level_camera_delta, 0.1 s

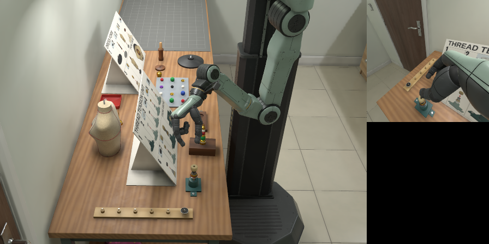R 36 957 1146, 19 78 -59, -95 -1 -31, 20, tips 20 28 149, 20 83 150, 8 53 89, -13 48 80. Base. Camera 1163, 1 61 80, 100 -2 0

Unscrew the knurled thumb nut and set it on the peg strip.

R496514531498494498499t500501500i500500500m500500500r500500500 B500500500
